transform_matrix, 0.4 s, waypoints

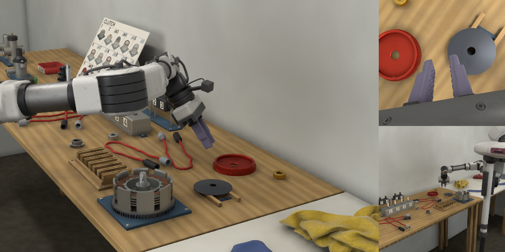R 808 112 115, 48 -23 -85, -45 -89 -1, 22. Base. Camera 427 -1250 648, 22 92 -33, 97 -23 1
matrix: 0.754 -0.448 0.480 0.808 -0.382 -0.894 -0.234 0.112 0.534 -0.007 -0.846 0.115; gripper: 0.022
base: 0.000 0.000 0.000

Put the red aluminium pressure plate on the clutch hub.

matrix: 0.890 -0.454 0.046 0.884 -0.454 -0.891 -0.016 0.160 0.048 -0.006 -0.999 0.076
